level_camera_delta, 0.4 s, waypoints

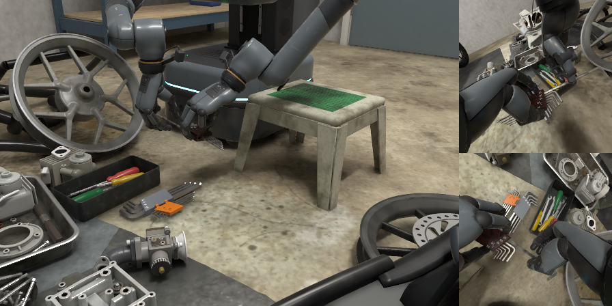R -152 373 1016, 45 79 41, -62 61 -50, 20, tips 17 29 124, 25 65 125, 6 65 125, -13 40 66. L -77 378 961, -22 95 20, 76 4 65, 36, tips 17 -21 123, 26 -73 125, 6 -73 125, -14 -43 56. Camera 539, 0 42 91, 100 -1 0

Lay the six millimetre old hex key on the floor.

R503505502500500500498t500503500i500498500m500497500r500500500 L500500500500500500485t504473492i498519495m500509498r500501501
